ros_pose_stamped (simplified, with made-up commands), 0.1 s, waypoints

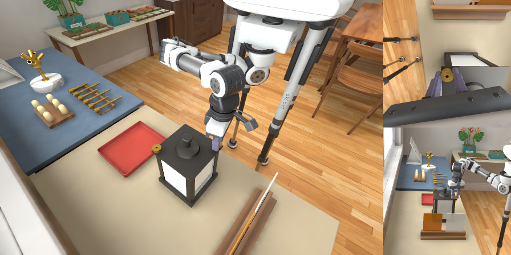R 646 77 206, 0 0 -100, 98 20 0, 27. Base. Camera 995 247 662, -55 -43 -71, -61 79 -1
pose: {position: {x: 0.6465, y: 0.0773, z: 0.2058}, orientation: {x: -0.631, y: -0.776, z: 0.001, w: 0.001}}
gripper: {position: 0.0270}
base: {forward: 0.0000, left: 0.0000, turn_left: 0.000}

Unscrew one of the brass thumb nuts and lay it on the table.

pose: {position: {x: 0.6464, y: 0.0773, z: 0.2097}, orientation: {x: -0.281, y: -0.960, z: 0.000, w: 0.001}}
gripper: {position: 0.0000}
base: {forward: 0.0004, left: -0.0002, turn_left: 0.000}
